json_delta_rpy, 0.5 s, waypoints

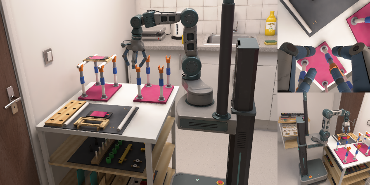R 470 -134 1081, 16 -6 -98, 17 -98 9, 56, tips 0 -38 157, 37 0 157, 0 38 157, -38 0 158. Base. Camera -64 1465 1578, 28 -88 -38, -96 -28 -6

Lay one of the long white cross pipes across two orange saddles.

{"arm": {"position": {"x": -1.8, "y": 141.4, "z": -127.1}, "rotation": {"roll": 3.0, "pitch": 9.3, "yaw": 24.9}, "thumb": {"thumb_x": 0.0, "thumb_y": 0.4, "thumb_z": 0.2}, "index": {"index_x": 0.0, "index_y": 0.0, "index_z": 0.1}, "middle": {"middle_x": 0.0, "middle_y": 0.6, "middle_z": 0.8}, "ring": {"ring_x": -0.1, "ring_y": 0.0, "ring_z": 0.4}}}
